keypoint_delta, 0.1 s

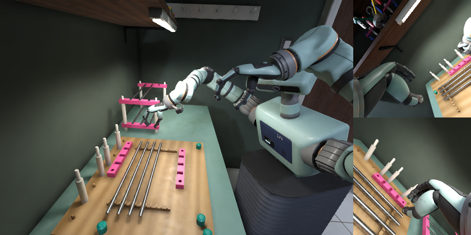R -97 342 645, -21 98 1, -98 -21 4, 21, tips 13 22 104, 18 57 105, 3 56 105. L 131 126 382, -42 91 -1, 91 42 3, 43, tips 9 -11 104, 18 -67 106, 4 -67 105. Base. Camera 512, 2 42 91, 100 -4 0

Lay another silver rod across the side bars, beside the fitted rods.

R508525453501499499501499500t500500500i500500500m500500500 L500500500t500500500i500501500m500500501 B500500500
